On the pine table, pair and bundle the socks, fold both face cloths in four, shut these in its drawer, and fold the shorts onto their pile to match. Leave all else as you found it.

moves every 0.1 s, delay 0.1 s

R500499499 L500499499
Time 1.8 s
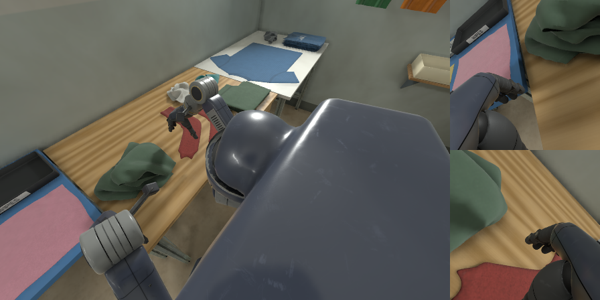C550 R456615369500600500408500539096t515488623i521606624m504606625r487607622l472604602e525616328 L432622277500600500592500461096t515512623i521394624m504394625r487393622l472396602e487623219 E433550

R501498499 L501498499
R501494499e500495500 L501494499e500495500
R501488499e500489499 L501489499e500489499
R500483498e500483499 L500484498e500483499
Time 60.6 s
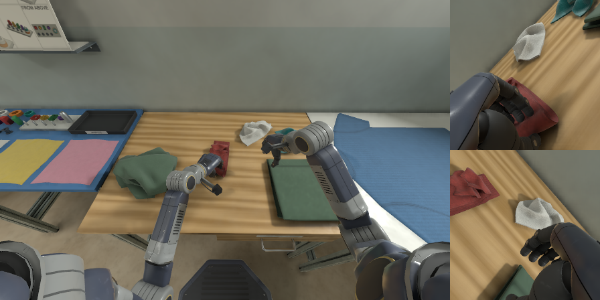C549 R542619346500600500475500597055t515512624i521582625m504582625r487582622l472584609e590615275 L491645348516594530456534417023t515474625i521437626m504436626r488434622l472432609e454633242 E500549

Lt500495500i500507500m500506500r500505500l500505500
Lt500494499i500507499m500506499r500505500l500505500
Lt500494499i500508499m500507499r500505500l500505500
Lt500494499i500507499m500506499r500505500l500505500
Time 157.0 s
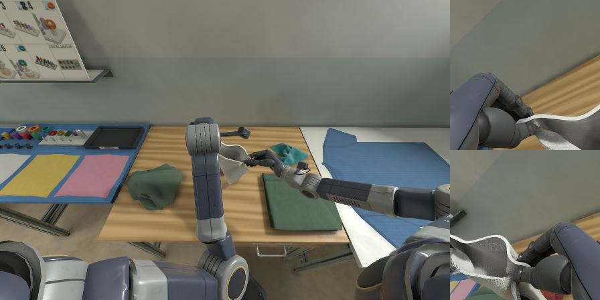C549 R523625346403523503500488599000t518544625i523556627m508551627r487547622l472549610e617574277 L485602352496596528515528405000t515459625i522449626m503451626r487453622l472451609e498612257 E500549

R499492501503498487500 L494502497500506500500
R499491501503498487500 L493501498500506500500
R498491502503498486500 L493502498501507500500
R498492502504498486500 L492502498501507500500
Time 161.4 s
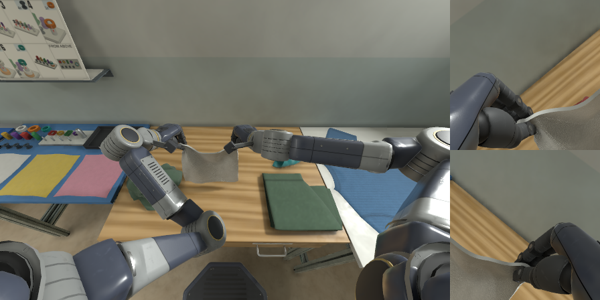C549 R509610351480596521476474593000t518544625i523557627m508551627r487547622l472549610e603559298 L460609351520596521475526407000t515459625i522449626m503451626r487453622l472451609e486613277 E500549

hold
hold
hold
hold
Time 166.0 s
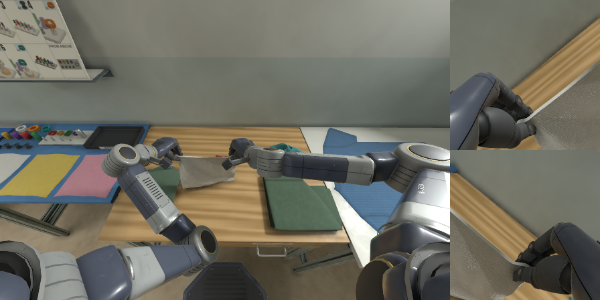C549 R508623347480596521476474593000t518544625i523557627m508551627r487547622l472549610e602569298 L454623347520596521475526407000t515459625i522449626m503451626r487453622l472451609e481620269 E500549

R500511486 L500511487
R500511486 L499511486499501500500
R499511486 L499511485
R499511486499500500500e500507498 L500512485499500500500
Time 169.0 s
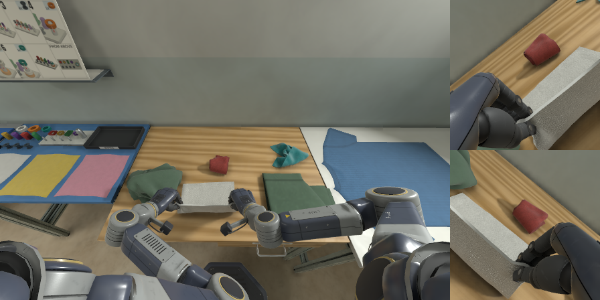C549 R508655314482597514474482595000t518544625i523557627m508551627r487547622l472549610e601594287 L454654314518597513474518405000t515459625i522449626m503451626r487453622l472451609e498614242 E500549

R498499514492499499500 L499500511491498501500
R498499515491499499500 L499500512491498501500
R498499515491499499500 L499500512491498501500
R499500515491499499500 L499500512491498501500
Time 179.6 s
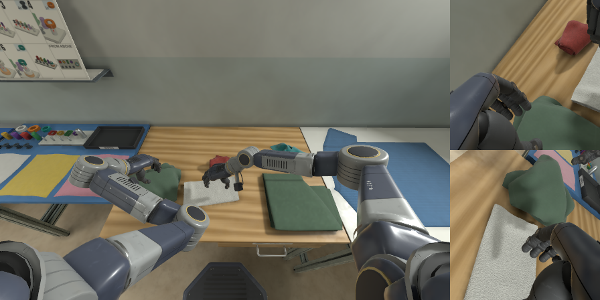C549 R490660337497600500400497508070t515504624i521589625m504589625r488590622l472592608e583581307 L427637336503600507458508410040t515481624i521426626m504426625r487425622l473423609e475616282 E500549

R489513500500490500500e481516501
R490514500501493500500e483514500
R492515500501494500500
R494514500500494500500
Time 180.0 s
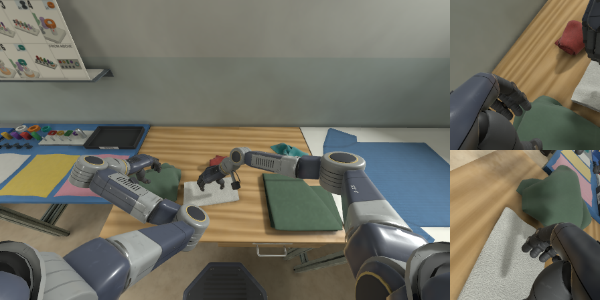C549 R485666338497600500400497492070t515504624i521589625m504589625r488590622l472592608e575588307 L427637336503600507458508410040t515481624i521426626m504426625r487425622l473423609e475616282 E500549

R496511500500495500500
R498507500501497500500
hold
hold
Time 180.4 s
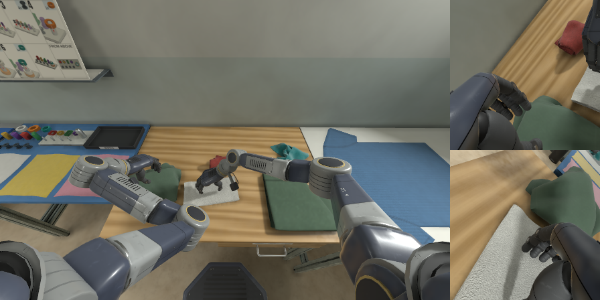C549 R483672338497600500401497485070t515504624i521589625m504589625r488590622l472592608e570592307 L427637336503600507458508410040t515481624i521426626m504426625r487425622l473423609e475616282 E500549

R500499499500500500500
hold
hold
R501501500
R501503500
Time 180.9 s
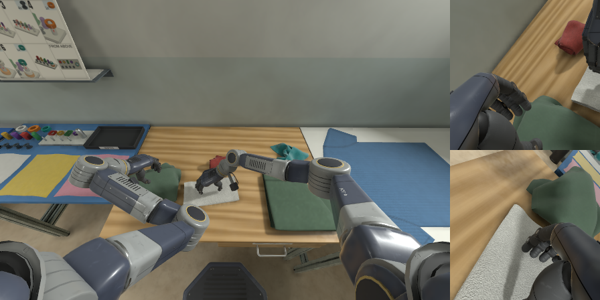C549 R483672338497600500401497485070t515504624i521589625m504589625r488590622l472592608e570593307 L427637336503600507458508410040t515481624i521426626m504426625r487425622l473423609e475616282 E500549

R500505499
R500506499
R500507499
R500507498
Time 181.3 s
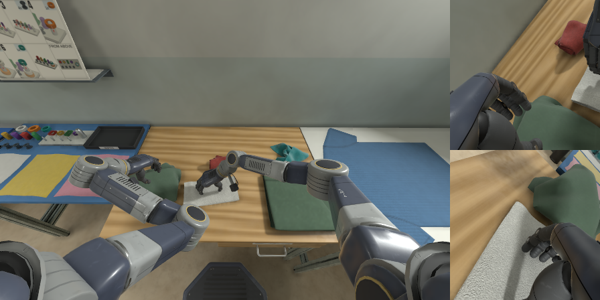C549 R483674338497600500401497485070t515504624i521589625m504589625r488590622l472592608e569594306 L427637336503600507458508410040t515481624i521426626m504426625r487425622l473423609e475616282 E500549

R500506499
R501506499
hold
hold
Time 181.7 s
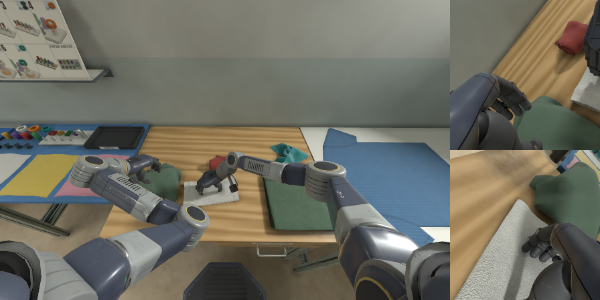C549 R482676339497600500401497485070t515504624i521589625m504589625r488590622l472592608e568595306 L427637337503600508458508410040t515481624i521426626m504426625r487425622l473423609e475616282 E500549

Rt500505500i500496500m500496500r500496500l500494501
Rt500506500i500495500m500495500r500495500l500492501
Ri500495500r500495500
R501505498t500507500i500495500m500495500r500495500l500495500
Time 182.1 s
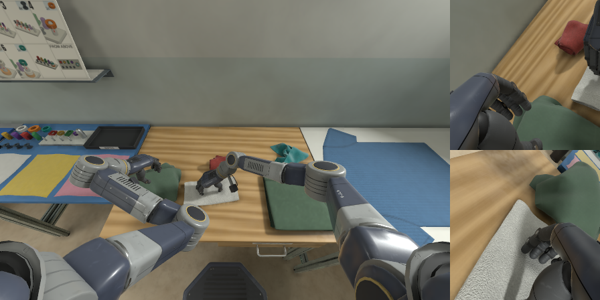C549 R482676339497600500401497485067t515504624i521586625m504586625r488586622l473585609e568595306 L427637337503600507458508410040t515481624i521426626m504426625r487425622l473423609e475616282 E500549

Ri500495500m500495500r500495500l500495500
Ri500495500m500495500r500495500l500495500
Rt500503500i500495500m500495500r500495500l500495500
Ri500495500m500495500r500495500l500495500
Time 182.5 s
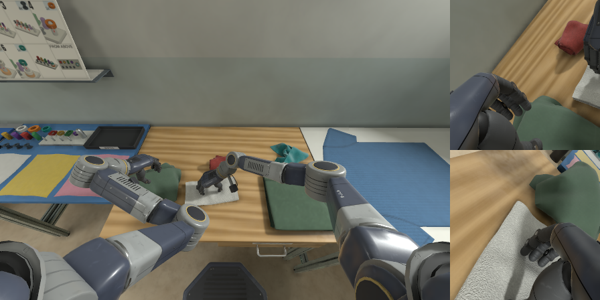C549 R482676339497600500401497485061t515505624i521582625m504582625r488580622l472579609e568595306 L427637337503600507458508410040t515481624i521426626m504426625r487425622l473423609e475616282 E500549

Rt500502501i500495500m500495500r500495500l500495500
Ri500495500m500495500r500495500l500495500
Ri500495500m500495500r500495500l500495500
Ri500495500m500496500r500495500l500495500
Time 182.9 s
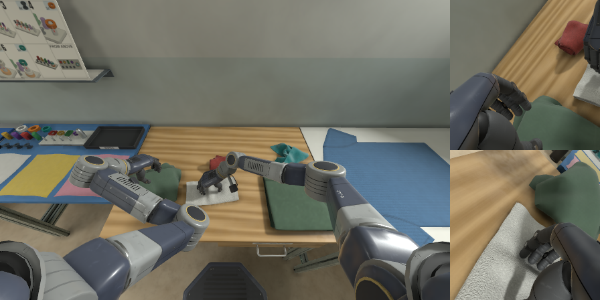C549 R482676339497600500401497485057t515504624i521576625m504576625r488573622l472572609e568595306 L427637337503600507458508410040t515481624i521426626m504426625r487425622l473423609e475616282 E500549

Rt500502500i500495500m500496500r500495500l500495500
Ri500495500m500496500r500495500l500495500
Ri500495500m500496500r500495500l500495500
Ri500495500m500496500r500495500l500495500
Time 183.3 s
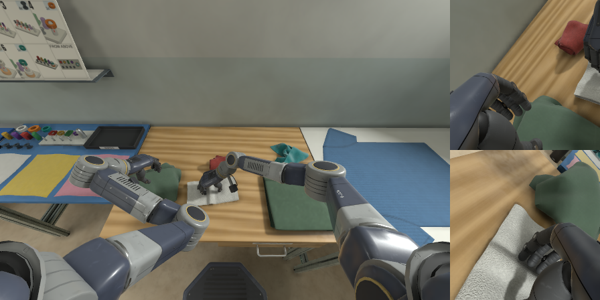C549 R482676339497600500401497485053t515504624i521572626m504572625r488567622l472565609e568595306 L427637337503600507458508410040t515481624i521426626m504426625r487425622l473423609e475616282 E500549

Ri500494500m500496501r500495500l500495500
Ri500494500m500496501r500495500l500495500
Ri500494499m500495500r500495500l500495500
Ri500493500m500495500r500495500l500494500
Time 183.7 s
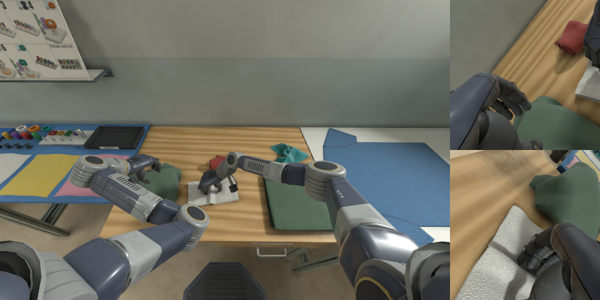C549 R482676339497600500401497485048t515504624i521566626m504567625r488561622l472559609e568595306 L427637337503600507458508410040t515481624i521426626m504426625r487425622l473423609e475616282 E500549

Rm500495500r500494500l501494500
Ri500495500m500495500r500494500l501494500
Ri500493499m500495500r500494500l500494500
Ri500493499m500495500r500494500
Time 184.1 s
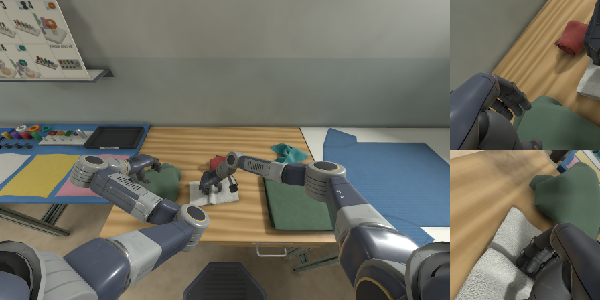C549 R482676339497600500401497485042t515504624i521561626m504562625r488555622l473552609e568595306 L427637337503600507458508410040t515481624i521426626m504426625r487425622l473423609e475616282 E500549

Rm500495500r500494500
Ri500495500m500496500r500495499
Ri500495500m500496500
Ri500495500m500496500
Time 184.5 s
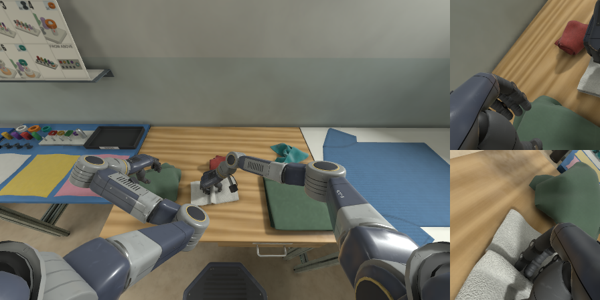C549 R482676339497600500401497485036t515504624i521555626m504556625r487548621l472549609e568595306 L427637337503600507458508410040t515481624i521426626m504426625r487425622l473423609e475616282 E500549

Ri500494499m500496500r500499500
Ri500494499m500496500
Rm500496500
Ri499496499m500496500
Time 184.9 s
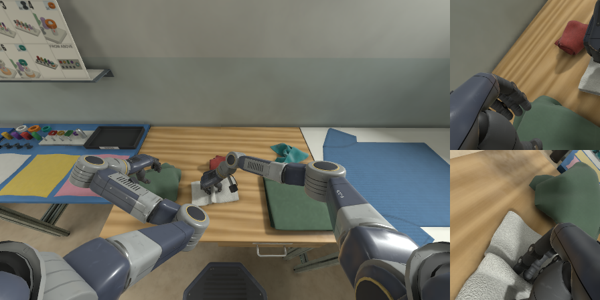C549 R482676339497600500401497485031t515505624i522550625m504552625r488547621l472549609e568595306 L427637337503600507458508410040t515481624i521426626m504426625r487425622l473423609e475616282 E500549

Rm500496500
Rt500514500m499500500
Rt501527498i499492497m500498499
Rt502540493i498486493m500494497
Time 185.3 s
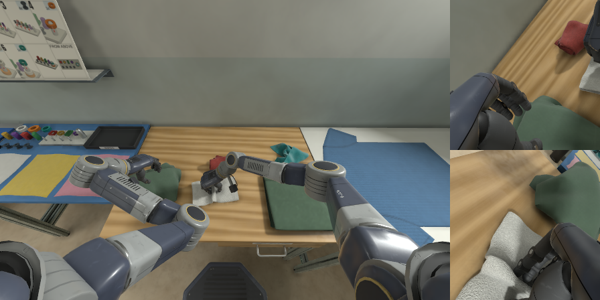C549 R482676339497600500401497485021t515511624i521546624m504549625r488547621l472549609e568595306 L427637337503600507458508410040t515481624i521426626m504426625r487425622l473423609e475616282 E500549

Rt504545487i498482490m501490495
Rt504537487i498486492m501490496
Rt504536488
hold
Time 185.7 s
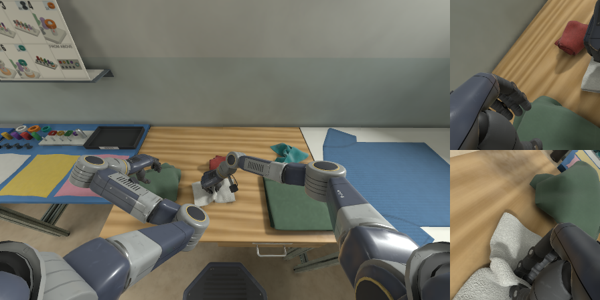C549 R483676339497600500401497485005t515524623i521543623m505545624r488547621l472549609e568595306 L427637337503600507458508410040t515481624i521426626m504426625r487425622l473423609e475616282 E500549

Rt504536487
hold
hold
Rm500492496
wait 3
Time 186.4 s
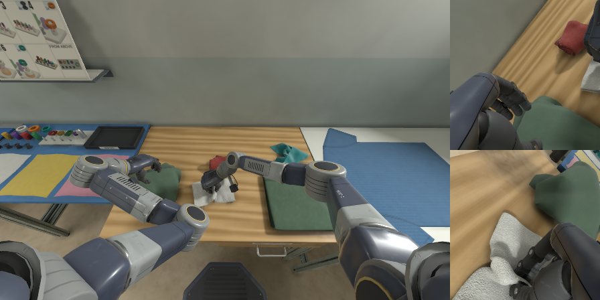C549 R483676339497600500401497485004t515525624i521544623m506545624r488547621l472549609e568595306 L427637337503600507458508410040t515481624i521426626m504426625r487425622l473423609e475616282 E500549

hold
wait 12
R500503497
R500500497
R500495497
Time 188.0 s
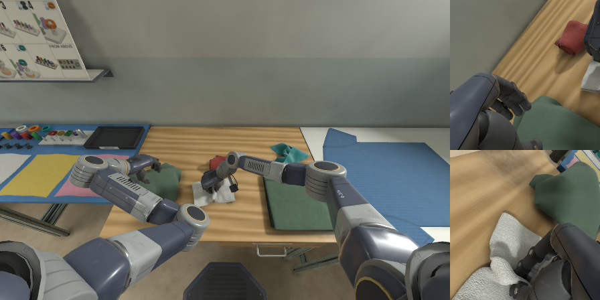C549 R482675339497600500401497485004t515525624i521544623m506545624r488547621l472549609e568595306 L427637337503600507458508410040t515481624i521426626m504426625r487425622l473423609e475616282 E500549

R501490498e504493503
R501486499e504490504
R501484499t504535486e504491504
R501483499e505491503
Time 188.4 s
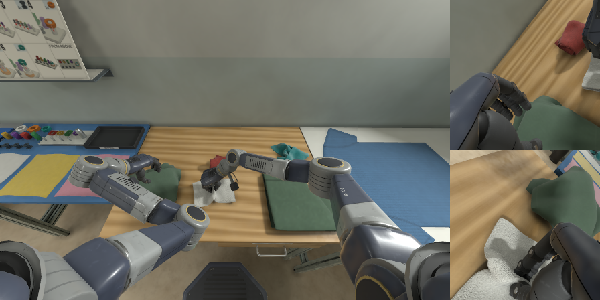C549 R483671338497600500401497485004t515526624i521544623m506545625r488547621l472549609e570592307 L427637336503600507458508410040t515481624i521426626m504426625r487425622l473423609e475616282 E500549

R501483499e504491503
R501482500e504490503
R501482500e504490503
R501480500500502500500e506489503
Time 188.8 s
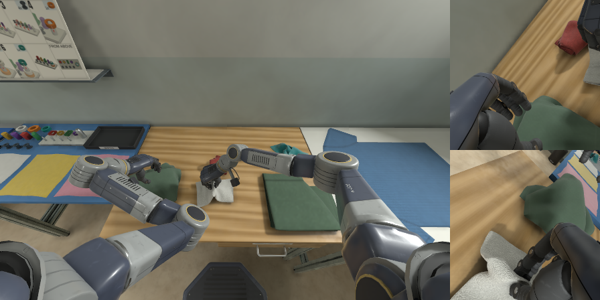C549 R483663339497600500401497485004t515526624i521544623m506545625r488547621l472549609e572588308 L427637336503600507458508410040t515481624i521426626m504426625r487425622l473423609e475616282 E500549

R502478499500504500500e508487503
R505475501500507500500e512483502
R508472502500509500500e515481501
R510473502500509500500e516480500
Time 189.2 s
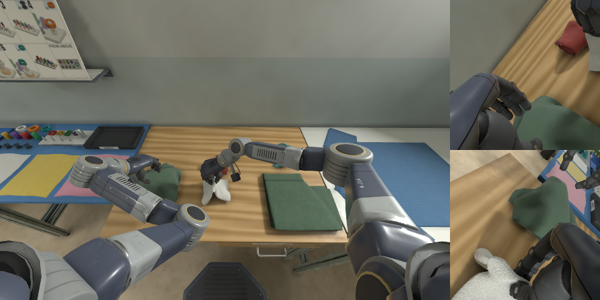C549 R485653339497600500400497493004t515526624i521544623m506545625r488547621l472549609e577581309 L427637336503600507458508410040t515481624i521426626m504426625r487425622l473423609e475616282 E500549

R511475502500508500500e516479499
R511480502500509500500e514483498
R511486503500510500500e512487497
R511492504500511500500e510490497
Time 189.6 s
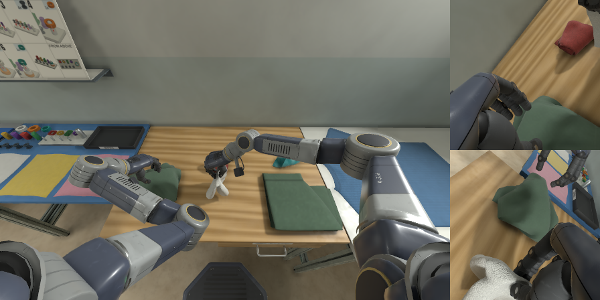C549 R490642341496600501400496509004t514526624i521544623m506545625r488547621l472549609e585571309 L427637336503600507458508410040t515481624i521426626m504426625r487425622l473423609e475616282 E500549

R511496504500513501500e510488497
R512498505501514501500e509488497
R512498505501514501500e508487497
R512498506501514501500e506485498
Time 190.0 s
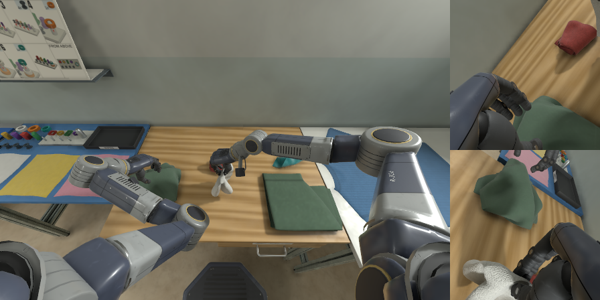C549 R494641343495600502404495527004t513526624i521544623m506546625r488547621l472549609e589567307 L427637336503600507458508410040t515481624i521426626m504426625r487425622l473423609e475616282 E500549

R512498507501514500500t505535487e504482499
R512498508501514500500e502481500
R512498508501514501500e500484500
R513498509501514501500e503488498
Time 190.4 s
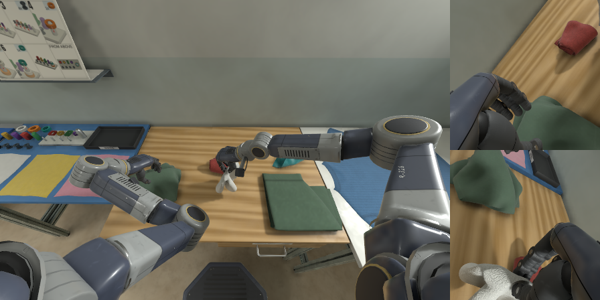C549 R500641347495600505412493547004t512527624i521544624m506547625r488547621l472549609e591559307 L427637336503600507458508410040t515481624i521426626m504426625r487425622l473423609e475615282 E500549

R513497509501514501500t506534486e505495497
R514498510501515501500e509505495
R514499510501515501500e510512494
R514500511501514501500
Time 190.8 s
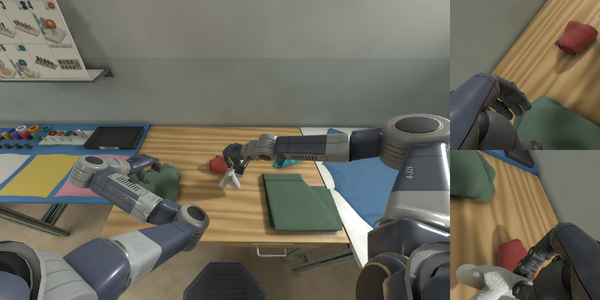C549 R507640353494600507426491567003t512527624i521544624m506547626r488547621l472549609e595558304 L427637336503600507458508410040t515481624i521426626m504426625r487425622l473423609e475616282 E500549

R514498513501514501500
R515498513501514501500
R516499513501514501500
R516499514501514501500
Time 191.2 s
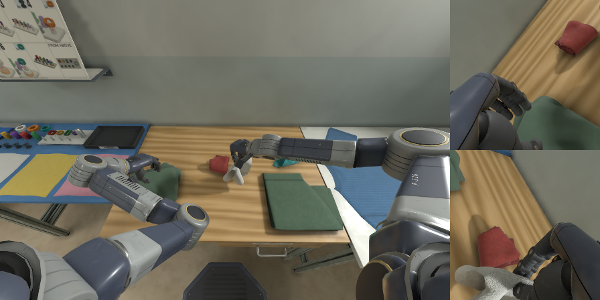C549 R513639358494599510440489580003t511528623i521544623m506547626r488547621l472549609e598563302 L427636336503600507458508410040t515481624i521426626m504426625r487425622l473423609e475615282 E500549

R516500514501514500500
R516500515501514500500
R514499514501513501500
R511499510501509501500
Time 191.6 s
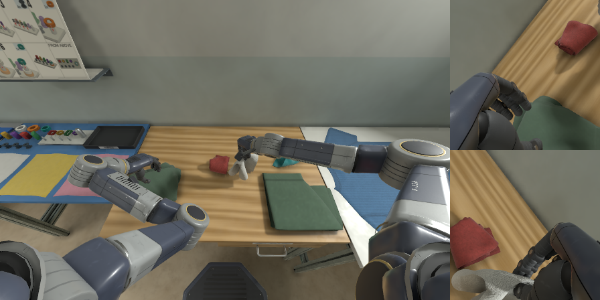C549 R521639366495599512461487591003t510528623i521544623m506548626r487547622l472549609e600570299 L427636336503600507458508410040t515481624i521426626m504426625r487425622l473423609e475615282 E500549

R508499507501506500500e499501500
Re499497501
hold
hold
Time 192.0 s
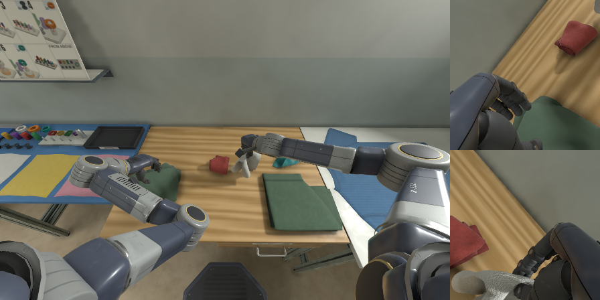C549 R523640368496599513466486593003t510528623i521544623m506548626r487547622l472549609e600570299 L427637336503600507458508410040t515481624i521426626m504426625r487425622l473423609e475616282 E500549

hold
hold
hold
hold
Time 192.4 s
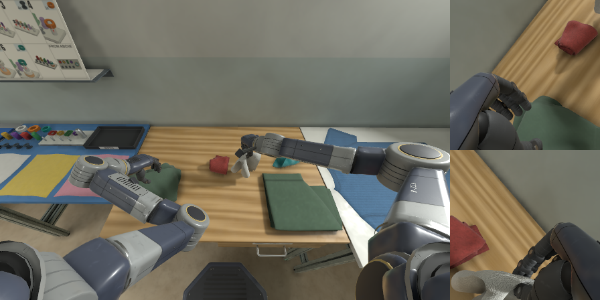C549 R523640368496599513466486593003t510528623i521544623m506548626r487547622l472549609e600570299 L427637336503600507458508410040t515481624i521426626m504426625r487425622l473423609e475616282 E500549

R500499499500501500500
hold
hold
hold
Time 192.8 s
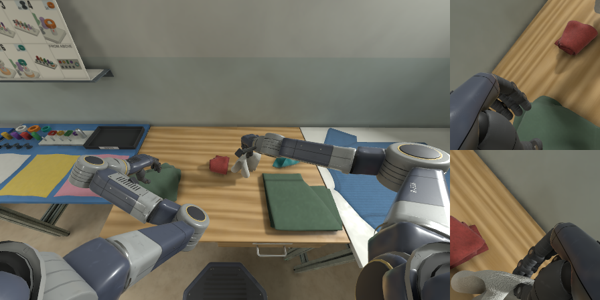C549 R523640369496599513467486593003t510528623i521544623m506548626r487547622l472549609e600571299 L427637336503600507458508410040t515481624i521426626m504426625r487425622l473423609e475616282 E500549

hold
R502499504501501500500
R505499511503503501500
R507498518506505501500
